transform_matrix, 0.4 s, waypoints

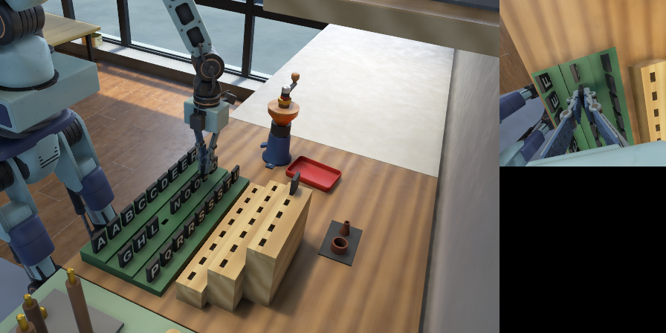R 434 155 79, -1 0 -100, 100 -4 -1, 8. Base. Camera 868 -623 714, -30 76 -58, 91 42 7
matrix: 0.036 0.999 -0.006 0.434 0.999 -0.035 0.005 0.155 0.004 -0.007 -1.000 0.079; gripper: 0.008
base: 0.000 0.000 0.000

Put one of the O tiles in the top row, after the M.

matrix: 0.609 0.793 -0.005 0.483 0.793 -0.609 -0.001 0.135 -0.004 -0.004 -1.000 0.164; gripper: 0.000
